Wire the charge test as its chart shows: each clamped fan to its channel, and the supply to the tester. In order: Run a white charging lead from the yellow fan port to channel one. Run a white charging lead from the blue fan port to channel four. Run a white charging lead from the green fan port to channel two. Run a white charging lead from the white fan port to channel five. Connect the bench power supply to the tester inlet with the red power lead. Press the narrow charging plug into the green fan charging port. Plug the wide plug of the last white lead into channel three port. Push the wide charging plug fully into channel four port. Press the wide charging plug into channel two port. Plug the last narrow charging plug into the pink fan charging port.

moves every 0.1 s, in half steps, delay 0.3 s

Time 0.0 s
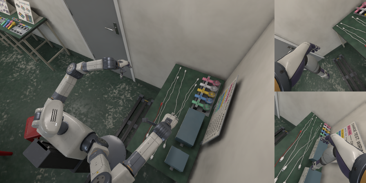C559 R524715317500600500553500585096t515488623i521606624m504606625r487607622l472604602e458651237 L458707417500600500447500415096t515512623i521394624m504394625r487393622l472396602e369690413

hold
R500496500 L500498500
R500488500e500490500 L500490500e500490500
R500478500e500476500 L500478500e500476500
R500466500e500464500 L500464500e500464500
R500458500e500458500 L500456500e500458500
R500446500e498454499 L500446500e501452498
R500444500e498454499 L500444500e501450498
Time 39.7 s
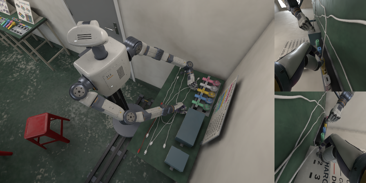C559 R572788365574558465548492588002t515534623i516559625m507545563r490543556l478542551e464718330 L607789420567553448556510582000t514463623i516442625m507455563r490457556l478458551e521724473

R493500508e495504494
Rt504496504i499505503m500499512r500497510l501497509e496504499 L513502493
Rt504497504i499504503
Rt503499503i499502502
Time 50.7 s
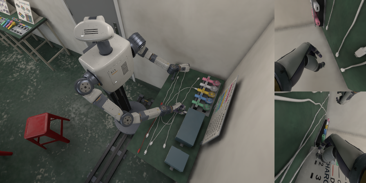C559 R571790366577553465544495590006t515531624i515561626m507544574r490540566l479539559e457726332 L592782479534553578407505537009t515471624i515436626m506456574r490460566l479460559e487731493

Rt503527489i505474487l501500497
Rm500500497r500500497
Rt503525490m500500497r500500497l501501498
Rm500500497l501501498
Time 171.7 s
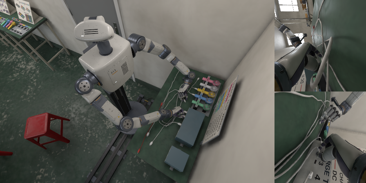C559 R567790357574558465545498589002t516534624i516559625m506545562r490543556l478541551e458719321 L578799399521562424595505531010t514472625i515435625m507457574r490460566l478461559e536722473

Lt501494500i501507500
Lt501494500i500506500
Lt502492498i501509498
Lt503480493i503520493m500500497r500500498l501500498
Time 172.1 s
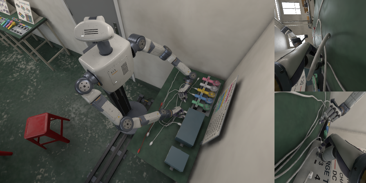C559 R567790357574558465545498589002t516534624i516559625m506545562r490543556l478541551e458719321 L578799399519562424595507529002t514466625i516439626m507457574r490460566l478461559e536723472

Lt504471489i505528488r500500497
Lt503480493i504520492m500500497l501499497
Lt503484495i503517494m500500497r500500497
L500498500500498500500t504480493i503521492m500500497r500500497l500500498
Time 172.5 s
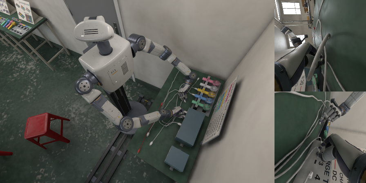C559 R567790357574558465545498589002t516534624i516559625m506545562r490543556l478541551e458719321 L578799399519562424595507529000t514464625i516441627m507457574r490460566l479461559e536723472

L497496501500494500500t504476491i503525490m500500497r500500497l500500498
L497490501500488500500t503479492i502522491m500500497r500500497l500500498
L498484499500480500500t504476490i502525489m500500497r500500497l500499498
L499480496500474500500t504481493i503520492m500500497l500499498
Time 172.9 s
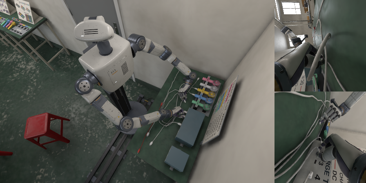C559 R567790357574558465545498589002t516534624i516558625m506545562r490543556l478541551e458719321 L578799399519562424595507530000t513463625i517442627m507456570r490460562l479460556e536723473

L500480494497468501500m500500497r500499498l500499498
L502482492495464503500l500499498
L503486490495460503500m500499498r499499498
L505486491496460501500t505476492i504522491r499499499
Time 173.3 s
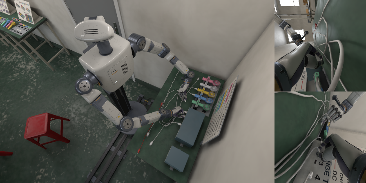C559 R567790357574558465545498589002t516534624i516558625m506545562r490543556l478541551e458719321 L578796399528562427591507541000t512464625i516442626m507456566r491460558l479460553e533721480

L505486489496460501500t505478492i504521492
L505488489496462501500t504480493i503519493r500498499
L507490490496466501500t505477491i501523490
L510490488496470499500t506481494i500520492
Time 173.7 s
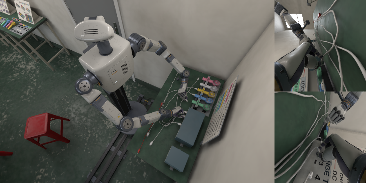C559 R567790357574558465545498589002t516534624i516558625m506545562r490543556l478541551e458719321 L580793397548561437574510566000t512464625i517442627m507455563r490458556l478459551e525721489

L512490487498474499500
L512492489498480499500
L509496492500486500500t506479493i503519493
L506498495500492500500
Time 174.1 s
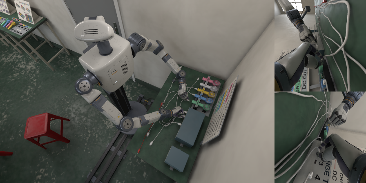C559 R567790357574558465545498589002t516534624i516558625m506545562r490543556l478541551e458719321 L582791395560560447559512580000t511463625i517442627m507455563r490457556l478458551e521722491

L503498497501496498500
hold
Ri508464478
hold
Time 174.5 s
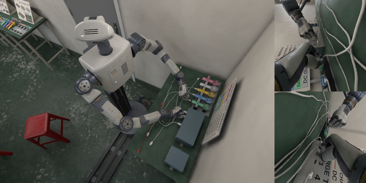C559 R567790357574558465545498589002t516534624i516559625m506545562r490543556l478541551e458719321 L584789394566559453550512586000t513464625i516442627m507455563r490457556l478458551e520723491

hold
L503500499490498505500
L504498499482494509500
L504498499478492510500
